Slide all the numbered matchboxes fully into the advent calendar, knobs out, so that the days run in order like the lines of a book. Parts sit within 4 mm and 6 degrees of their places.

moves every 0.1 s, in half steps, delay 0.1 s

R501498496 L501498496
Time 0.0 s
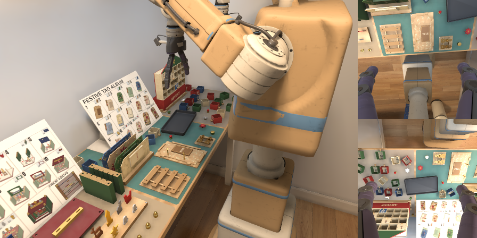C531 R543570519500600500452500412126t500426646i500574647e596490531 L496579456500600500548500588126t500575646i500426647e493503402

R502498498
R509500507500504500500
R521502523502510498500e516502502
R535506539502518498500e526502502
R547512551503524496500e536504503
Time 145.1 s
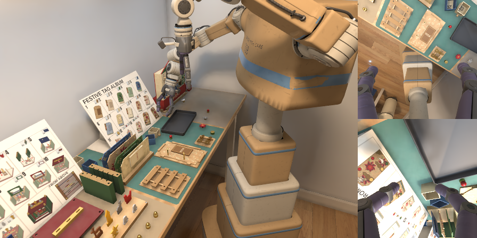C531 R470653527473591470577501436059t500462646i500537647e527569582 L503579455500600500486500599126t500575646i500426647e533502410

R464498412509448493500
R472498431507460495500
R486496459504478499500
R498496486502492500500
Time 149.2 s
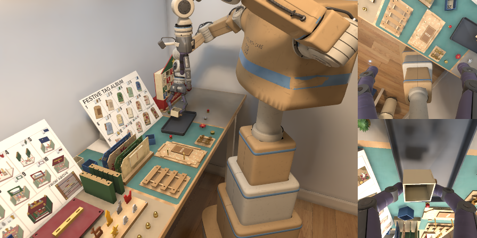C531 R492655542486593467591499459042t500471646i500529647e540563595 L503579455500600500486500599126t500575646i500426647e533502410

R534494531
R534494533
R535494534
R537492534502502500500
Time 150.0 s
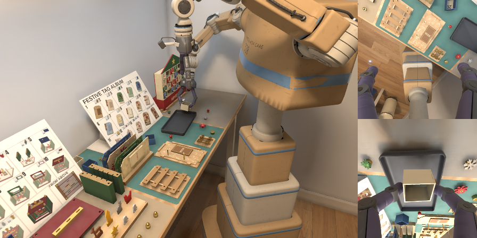C531 R505654556485594468591500458042t500471646i500529647e553552603 L503579455500600500486500599126t500575646i500426647e533502410

R532502533502502498500
R528504528
R528504528
R528506528
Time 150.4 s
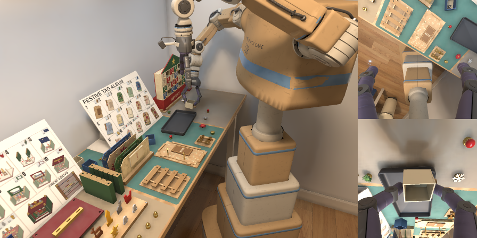C531 R512655564486594469590499457042t500471646i500529647e556549604 L503579455500600500486500599126t500575646i500426647e533502410

R528508526500502500500
R526510526
R526512526500502500500
R525518524500502502500
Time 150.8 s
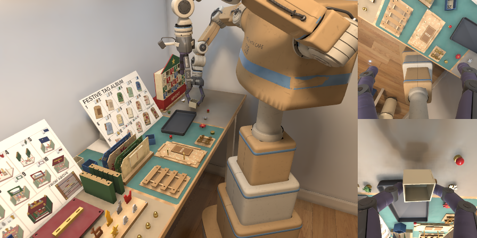C531 R517658569486594469590499457042t500471646i500529647e558547605 L503579455500600500486500599126t500575646i500426647e533502410

R521524519
R514532512500502500500
R505534505t500505499i500492499
R502522498t500502500i500497500
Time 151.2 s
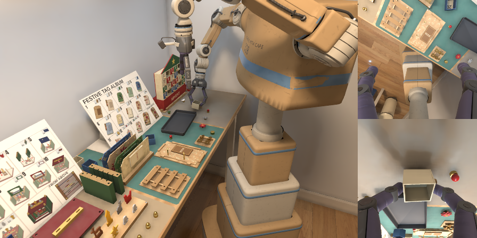C531 R520664573485594469590499455042t500471646i500529647e558550604 L503579455500600500486500599126t500575646i500426647e533502410

Rt500499500i500501500
Rt500497500i500503500
Rt500495500i500505500
Rt500490499i500509499
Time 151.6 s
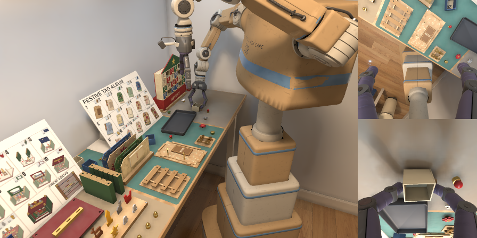C531 R520666573485594469589499455046t500469646i500532647e558551604 L503579455500600500486500599126t500575646i500426647e533502410

Rt500493500i500505500
hold
R502498498
Rt500501500
R504492501
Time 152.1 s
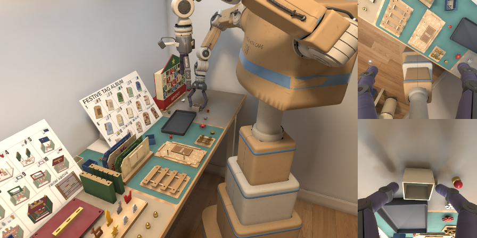C531 R520666573485594469589499455060t500461646i500538647e558551604 L503579455500600500486500599126t500575646i500426647e533502410

R511466506502502500500
R517444511500510502500
R522456503497540504500
R525480492495572507500
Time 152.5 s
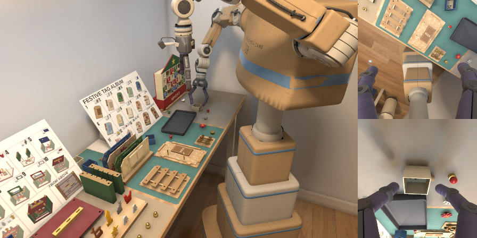C531 R522659575482594470587500450059t500462646i500537647e561543606 L503579455500600500486500599126t500575646i500426647e533502410

R529494480493588509500
R530498474493594509500t500506500i500494500
R528500472494594511500t500512500i500488500
R526502472496594512500t500512500i500488500
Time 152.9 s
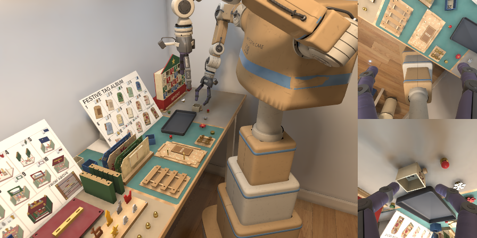C531 R527658571463591484540500409054t500465646i500535647e563545606 L503579455500600500486500599126t500575646i500426647e533502410

R526502476498592512500t500513500i500487500
R524502475500590512500t500503499i500496499e493604477
R523502479502580510500t500506498i500491497e495616467
R519500483503562508500t500502499i500497499
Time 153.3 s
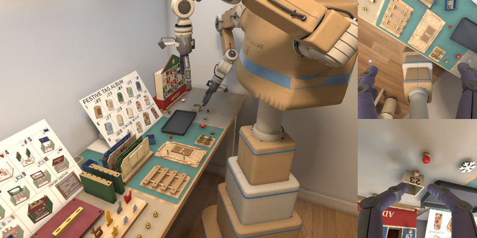C531 R531659567454588510477499403030t500477646i500523647e562563602 L503579455500600500486500599126t500575646i500426647e533502410

R516502488503538505500t500506499i500493499
R509502495504514503500t500506499i500492498
Rt500499501i500500501
R500498498t500502500i500496500
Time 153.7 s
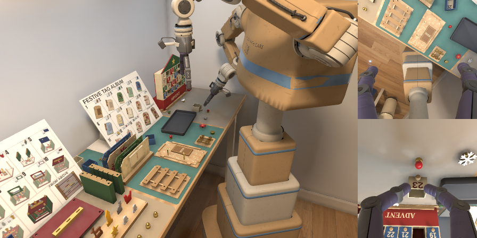C531 R534659566456587522455500411015t500483644i500515645e563573598 L503579455500600500486500599126t500575646i500426647e533503410

Rt500497501i500504502
R501496496500500500500
R494512497t500498501
R478538501500504500500
